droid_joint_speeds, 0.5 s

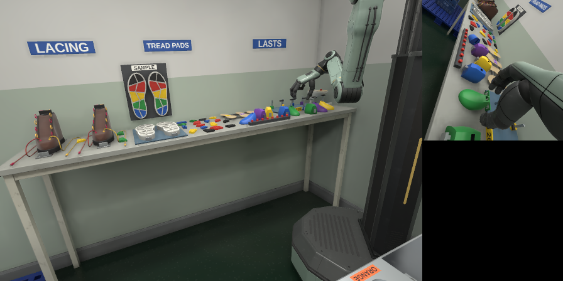R joints 81 5 119 49 -110 -80, 289 -362 932, 18 -19 -96, 94 31 12, 60, tips 20 17 149, 31 96 150, 8 96 150, -13 49 79. Torso joints 671. Base. Camera 292 1084 1111, 38 -87 -31, -92 -38 -7

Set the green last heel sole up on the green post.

[0.50, -0.27, -0.02, 0.43, 0.14, -1.38, 0.48, 0.000, 0.000, 0.000, 0.000, 0.000, 0.000, 0.000, 0.000, 0.000, 0.000, 0.000, 0.000, 0.000, 0.000, 0.000, 0.000]
